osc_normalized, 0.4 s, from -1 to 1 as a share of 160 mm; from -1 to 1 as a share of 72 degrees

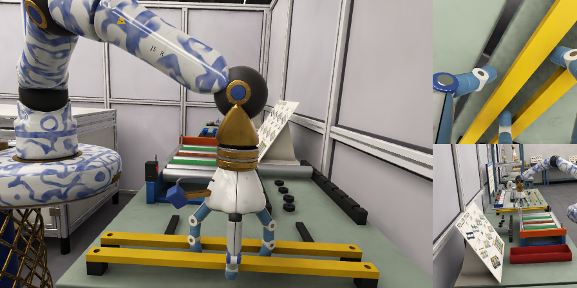R 553 -313 36, 0 -5 -100, 0 100 -5, 81, tips 0 -19 146, 55 32 146, -55 32 147. Base. Camera 535 -666 286, -3 98 -19, 100 4 4

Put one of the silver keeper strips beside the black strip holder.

[-0.002, 0.005, 0.132, 0.000, 0.000, 0.000, -0.13, 0.000, 0.000, 0.000, 0.000, 0.000, 0.000, 0.008, -0.006, -0.001, 0.000, 0.000, 0.000]
